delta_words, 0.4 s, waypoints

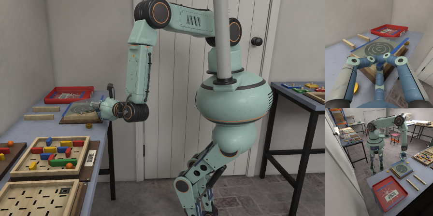R -270 395 1085, -72 18 67, 65 53 55, 0, tips 0 -8 142, 6 -2 140, -5 5 142. Base. Camera 457, 1 34 94, 100 -2 0

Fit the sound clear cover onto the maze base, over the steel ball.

R down 8 away 1 tipaway 1 tipright 13 open 38t500527479i468487468m531479463 B500500500
